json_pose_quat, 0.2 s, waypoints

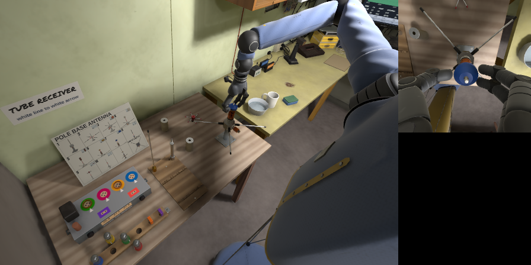R 564 -429 1085, 2 0 -100, -21 -98 0, 50, tips 0 -36 160, 15 37 163, -15 36 163. Base. Camera 251 412 1837, 35 -57 -74, -82 -57 6
{"arm": {"position": [0.564, -0.429, 1.085], "rotation": [0.001, 0.994, -0.105, 0.010], "gripper": 0.050, "thumb": [0.000, -0.036, 0.160], "index": [0.015, 0.037, 0.163], "middle": [-0.015, 0.036, 0.163]}, "base": [0.000, 0.000, 0.000]}

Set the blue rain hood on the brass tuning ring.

{"arm": {"position": [0.564, -0.427, 1.112], "rotation": [0.001, 0.994, -0.110, 0.009], "gripper": 0.055, "thumb": [0.000, -0.039, 0.164], "index": [0.015, 0.039, 0.166], "middle": [-0.015, 0.038, 0.166]}}
